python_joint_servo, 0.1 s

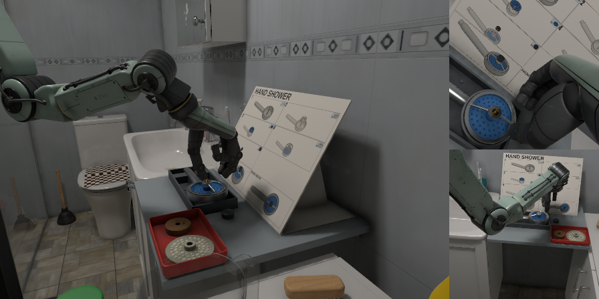R joints 11 22 83 26 -79 -45, 686 -9 96, 0 0 -100, 81 58 0, 32, tips 20 31 149, 31 82 150, 8 82 150, -13 49 76. Torso joints 757. Base. Camera 826 -662 342, -16 95 -28, 99 16 -2
arm.servo_j([0.185, 0.388, 1.454, 0.458, -1.382, -0.785])
arm.gripper.move(0.032)
arm.move_thumb(0.020, 0.031, 0.149)
arm.move_index(0.031, 0.082, 0.150)
arm.move_middle(0.008, 0.082, 0.150)
arm.move_ring(-0.013, 0.049, 0.076)
torso.move(0.757)
base.move(0.000, 0.000, 0.000)

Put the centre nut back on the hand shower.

arm.servo_j([0.239, 0.499, 1.258, 0.515, -1.362, -0.935])
arm.gripper.move(0.033)
arm.move_index(0.031, 0.081, 0.150)
arm.move_middle(0.008, 0.083, 0.150)
arm.move_ring(-0.013, 0.048, 0.079)
